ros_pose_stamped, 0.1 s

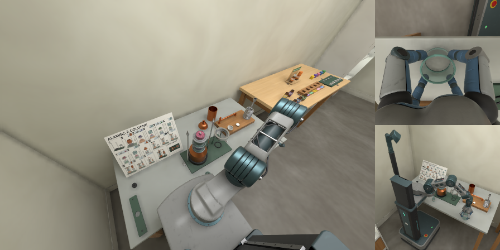R 165 -596 41, 0 0 -100, 71 70 0, 74, tips 0 -46 157, 47 0 157, 0 47 157, -46 0 157. Base. Camera 8 123 837, 57 -34 -75, -51 -86 0
pose: {position: {x: 0.1645, y: -0.5957, z: 0.0413}, orientation: {x: -0.386, y: -0.923, z: -0.001, w: 0.001}}
gripper: {position: 0.0740}
thumb: {thumb_x: 0.0000, thumb_y: -0.0456, thumb_z: 0.1567}
index: {index_x: 0.0468, index_y: 0.0000, index_z: 0.1572}
middle: {middle_x: 0.0000, middle_y: 0.0474, middle_z: 0.1575}
ring: {ring_x: -0.0462, ring_y: 0.0000, ring_z: 0.1572}
base: {forward: 0.0000, left: 0.0000, turn_left: 0.000}

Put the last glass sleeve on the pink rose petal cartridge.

pose: {position: {x: 0.1650, y: -0.5950, z: 0.0622}, orientation: {x: -0.386, y: -0.923, z: -0.001, w: 0.001}}
gripper: {position: 0.0583}
thumb: {thumb_x: 0.0000, thumb_y: -0.0236, thumb_z: 0.1497}
index: {index_x: 0.0128, index_y: 0.0000, index_z: 0.1442}
middle: {middle_x: 0.0000, middle_y: 0.0114, middle_z: 0.1445}
ring: {ring_x: -0.0122, ring_y: 0.0000, ring_z: 0.1442}
